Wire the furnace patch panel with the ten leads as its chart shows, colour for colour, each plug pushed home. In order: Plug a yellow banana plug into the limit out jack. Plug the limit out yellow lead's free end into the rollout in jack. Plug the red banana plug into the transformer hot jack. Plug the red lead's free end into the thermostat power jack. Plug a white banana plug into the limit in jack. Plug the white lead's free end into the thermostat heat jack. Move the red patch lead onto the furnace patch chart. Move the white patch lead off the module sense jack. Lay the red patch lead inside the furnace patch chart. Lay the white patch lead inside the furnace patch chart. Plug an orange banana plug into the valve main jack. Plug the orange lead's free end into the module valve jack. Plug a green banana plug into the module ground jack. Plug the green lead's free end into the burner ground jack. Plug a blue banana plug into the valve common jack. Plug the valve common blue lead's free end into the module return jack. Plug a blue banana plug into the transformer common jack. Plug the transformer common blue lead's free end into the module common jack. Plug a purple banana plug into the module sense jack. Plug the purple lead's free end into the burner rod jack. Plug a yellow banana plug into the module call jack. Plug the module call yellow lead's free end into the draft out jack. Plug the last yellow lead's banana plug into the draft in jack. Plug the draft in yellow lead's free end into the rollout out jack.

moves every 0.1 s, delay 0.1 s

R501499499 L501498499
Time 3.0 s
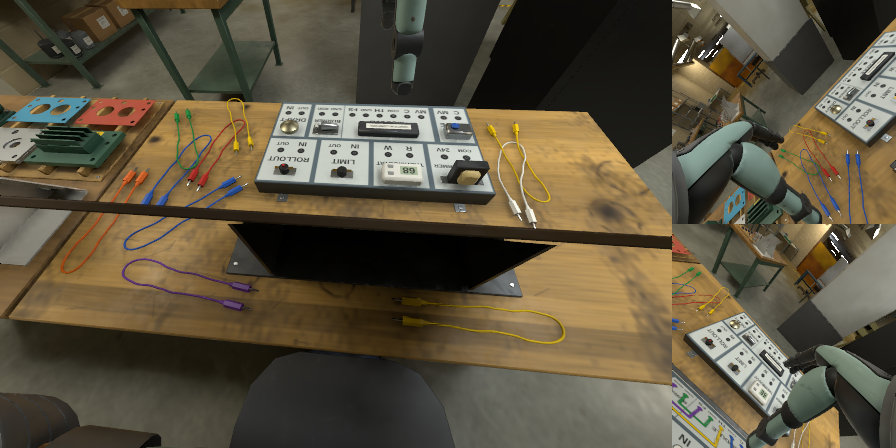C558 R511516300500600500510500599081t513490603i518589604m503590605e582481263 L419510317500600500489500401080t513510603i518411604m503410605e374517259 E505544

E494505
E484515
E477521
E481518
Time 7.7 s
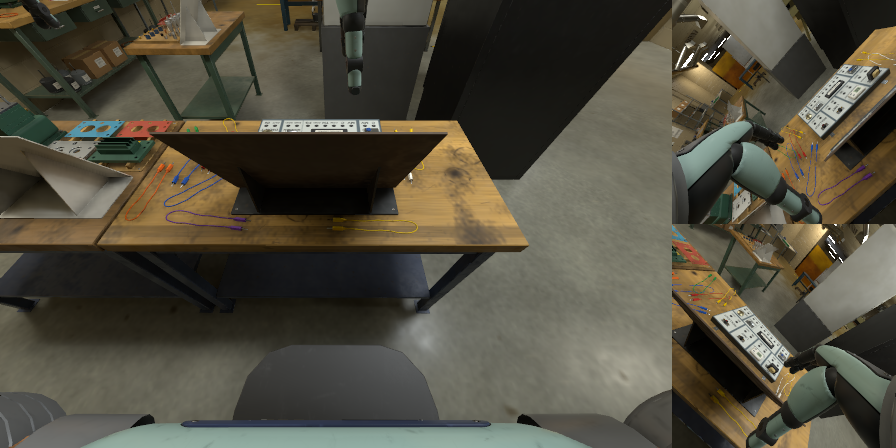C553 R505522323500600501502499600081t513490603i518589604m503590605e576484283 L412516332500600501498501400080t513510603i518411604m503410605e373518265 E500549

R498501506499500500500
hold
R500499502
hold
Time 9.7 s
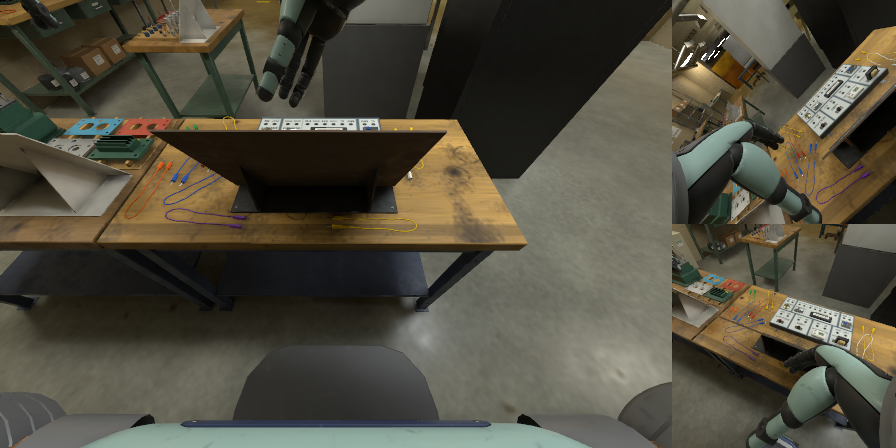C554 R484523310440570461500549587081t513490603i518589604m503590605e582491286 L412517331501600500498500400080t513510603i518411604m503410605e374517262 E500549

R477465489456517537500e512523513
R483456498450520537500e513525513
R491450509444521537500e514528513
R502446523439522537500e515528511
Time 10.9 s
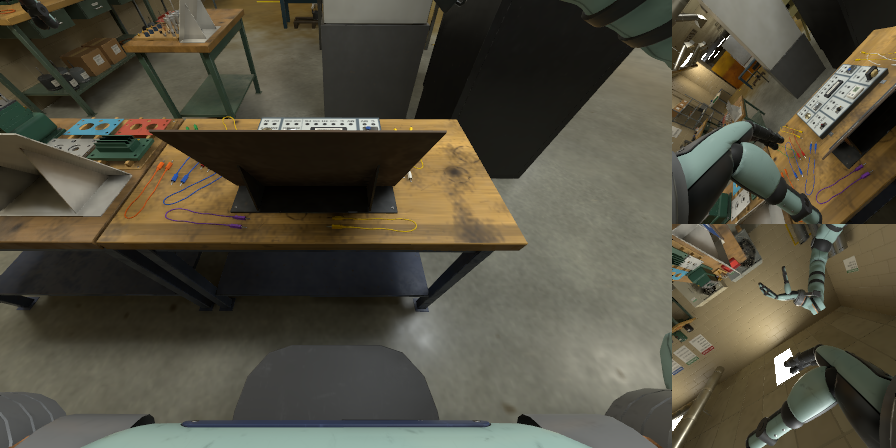C554 R505487356465484592412472462081t513490603i518589604m503590605e602522293 L412517331501600500498500400080t513510603i518411604m503410605e374517261 E500549

R545544517434512529500e517515491
R540546503437514526500e516509489
R536544490440516522500e513506490
R532537479446517517500e511501490
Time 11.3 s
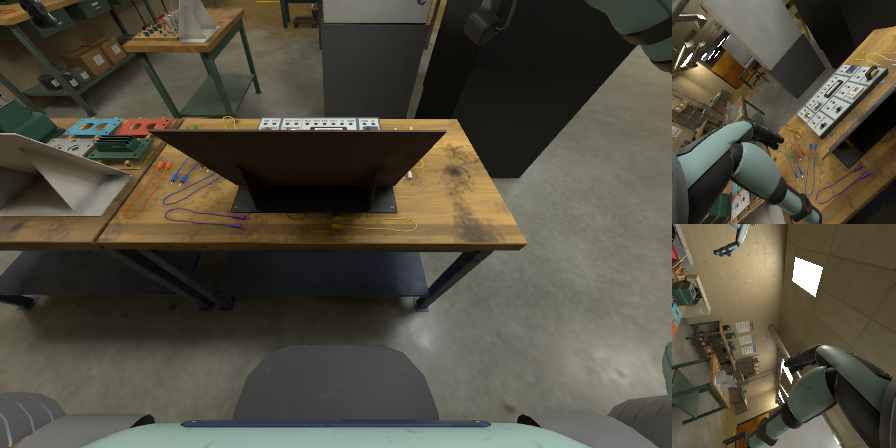C554 R524509361473560575435431532081t513490603i518589604m503590605e609529288 L412517331500600500498500400080t513510603i518411604m503410605e374517261 E500549

R528529472454518512500e508496489
R526521468461519507500e508492489
R525515468468519504500e505491491
R524510470474519501500e504491492
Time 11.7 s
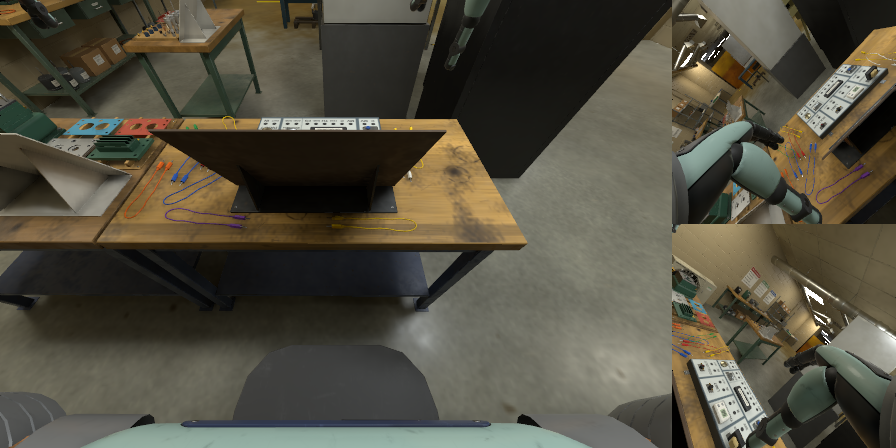C554 R536523347473591532464460584081t513490603i518589604m503590605e614528283 L412517331500600500498500400080t513510603i518411604m503410605e374517262 E500549

R524507472478517499500e503492493
R522504474482515498500e503494494
R519502477486513497500e502494495
R516500481490512497500e502494495
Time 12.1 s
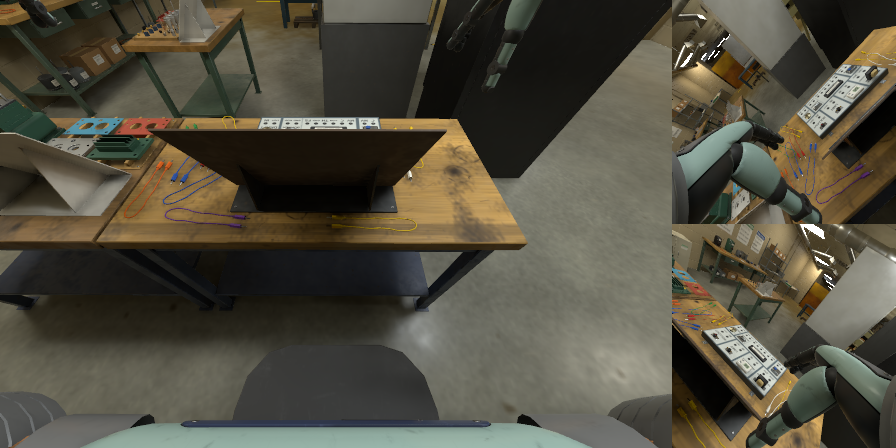C554 R546527335478597509487488598081t513490603i518589604m503590605e616525279 L412517331500600500498500400080t513510603i518411604m503410605e374517262 E500549

R514500484492510497500e502496496
R511499488494507498500e501498498
R508498492496505498500e501499499
R505499494
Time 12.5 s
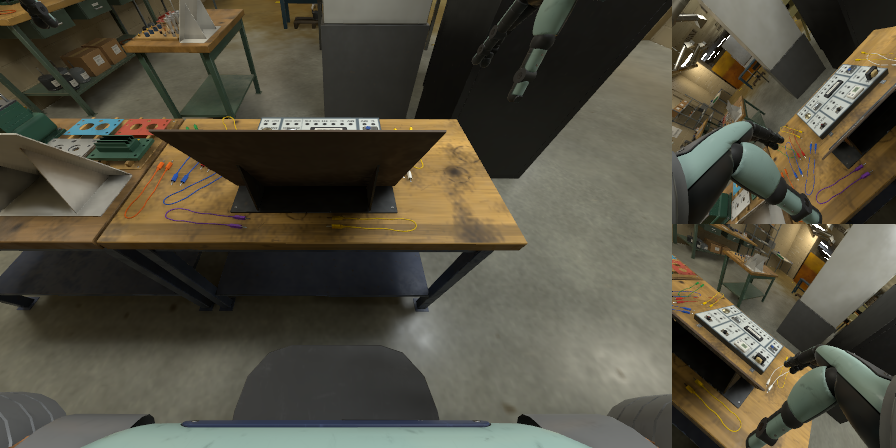C554 R552527329482598501500499600081t513490603i518589604m503590605e617523277 L412517331500600500498500400080t513510603i518411604m503410605e374517262 E500549

hold
hold
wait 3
R501498498
R501497497
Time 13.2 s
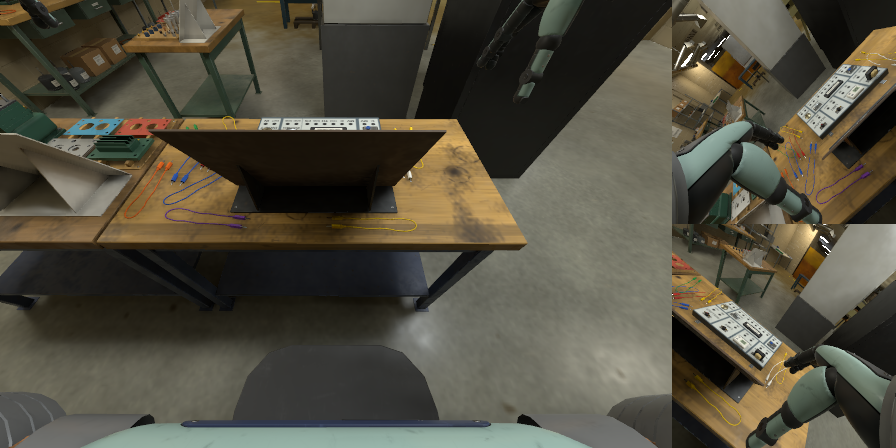C554 R552527328483598500501500600081t513490603i518589604m503590605e617523276 L412517331500600500498500400080t513510603i518411604m503410605e374517262 E500549

hold
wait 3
Ri499500500m500489500
Ri497500500m500467492
Ri496500500m501452473
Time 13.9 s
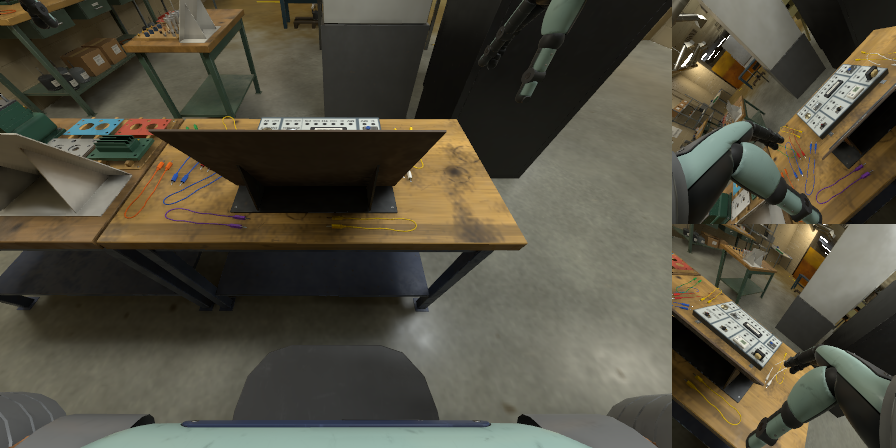C554 R552527327483598500501500600081t513490603i518589604m503588605e618522276 L412517331500600500498500400080t513510603i518411604m503410605e374517262 E500549

Ri496500500m502460461
Rm502479466
Rm501494481
hold
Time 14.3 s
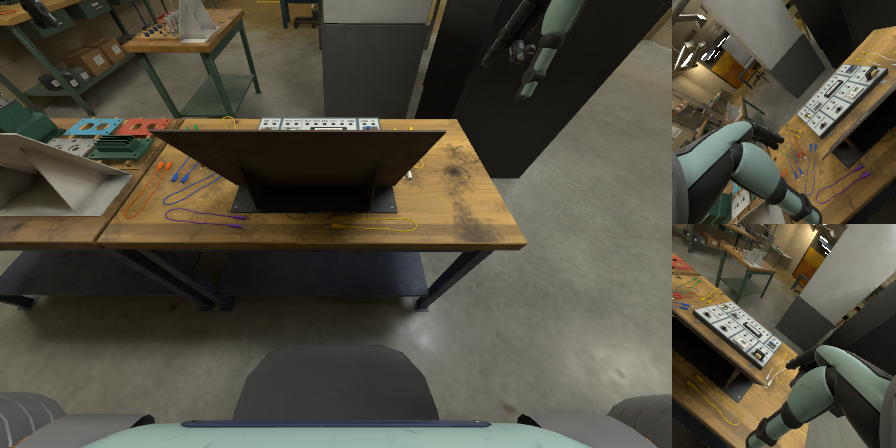C554 R552527327483598500501500600061t513490603i513588604m505538570e618522276 L412517331500600500498500400080t513510603i518411604m503410605e374517262 E500549

hold
R496502498t500504501i500495501
R490506496500500499500t500508500i500490497
R481511494500500498500t500511496i500488492
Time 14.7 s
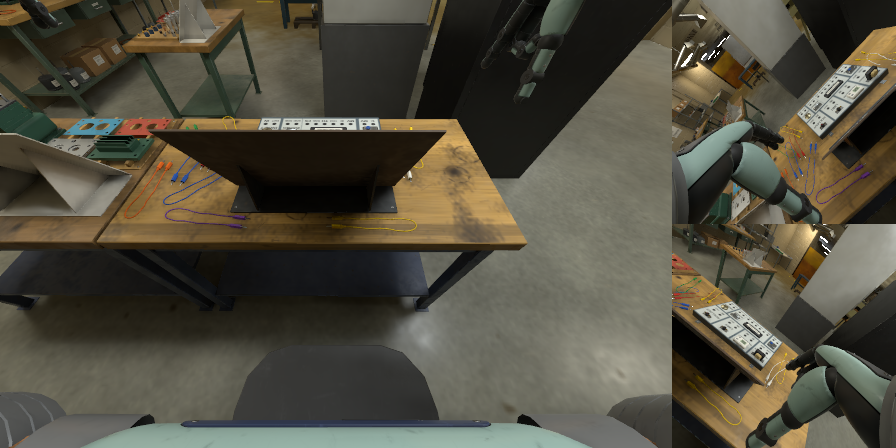C554 R552528327483598500501500600059t513490603i513586605m505537563e617522276 L412517331500600500498500400080t513510603i518411604m503410605e374517262 E500549

R473516492500501497500t500513490i500491489
R466521490500501497500t500515496i500493500m500500499
R461524489500500497500t500500498i500502499
R460525488500500496500t500500496i500500497e473499527
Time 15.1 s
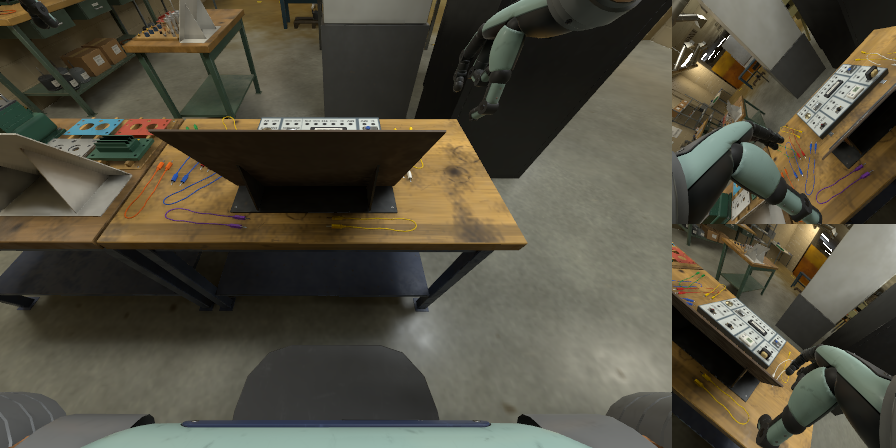C554 R540535325487599500502500600036t513506598i513573598m505537563e612521283 L412517331500600500498500400080t513510603i518411604m503410605e374517262 E500549

R461525488500500496500t500509497i501489496m500500499
R461525488500500497500t500499498i500501498m500500501
R461525488500500497500t500504500i500496499m500500499 L501498498
R462526489500499497500t501512498i501489496m500500498
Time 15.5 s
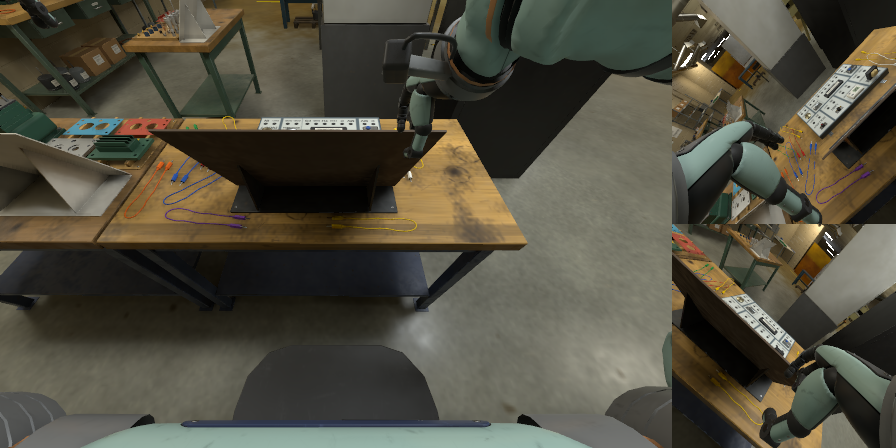C554 R522547320493600500503500600028t513511596i513567597m505537562e598518294 L412517331500600500498500400080t513510603i518411604m503410605e374517262 E500549

R464526490500499497500t500499500i500501500m500500501e459503520
R468528494500500497500t499494498i499507500m500500501e463510519
R474531499t499490499i499511501e468516516
R483534505500500499500e479525513
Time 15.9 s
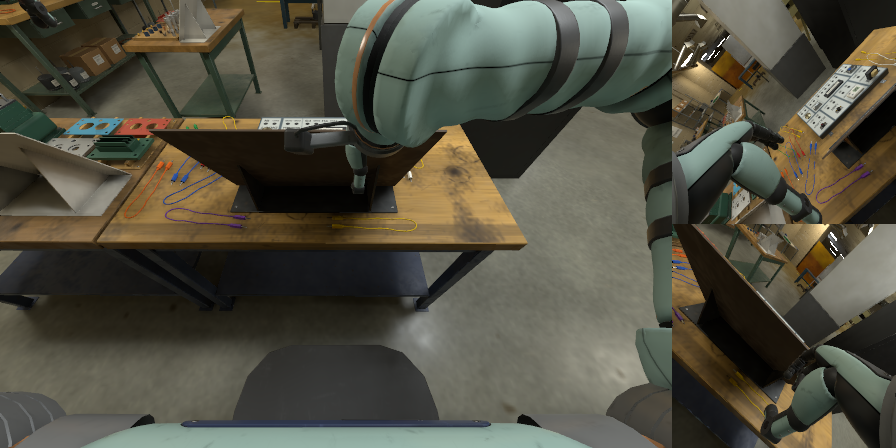C554 R506560317499600500502500600028t513511596i513568596m505537562e581519303 L412517331500600500498500400080t513510603i518411604m503410605e374517262 E500549

R492537511e490534511
R498541517e498543509
R501542520e502547506
R502543520e504547503
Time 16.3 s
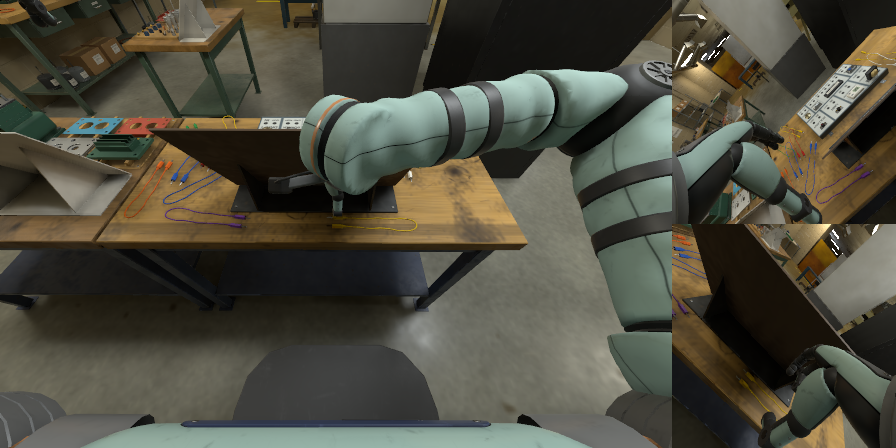C554 R501577322501600499503501600036t512506595i513573595m505537562e574532308 L412516331500600500498500400080t513510603i518411604m503410605e374517262 E500549

R502543521e504546499
R502543521e503544497
R503542521
R503539519
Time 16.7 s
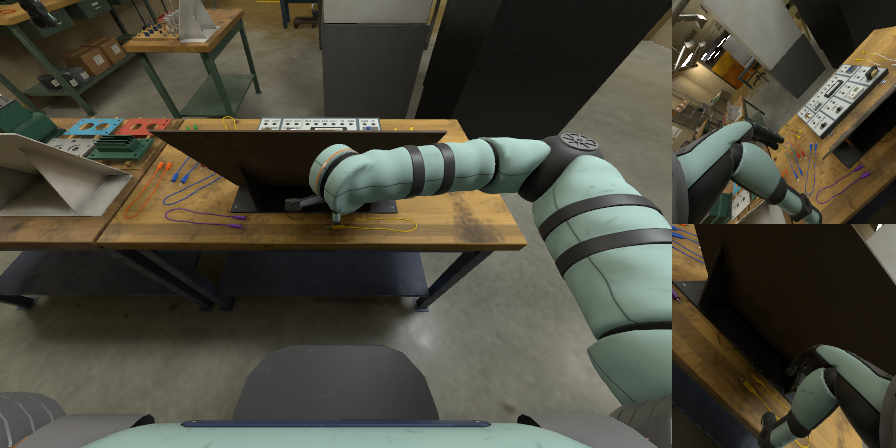C554 R501597332501600499503501600036t512506595i513573595m505537562e575551308 L412517331501600500498500400080t513510603i518411604m503410605e374517261 E500549

R503532516
R503522511
R503513507
R502506503
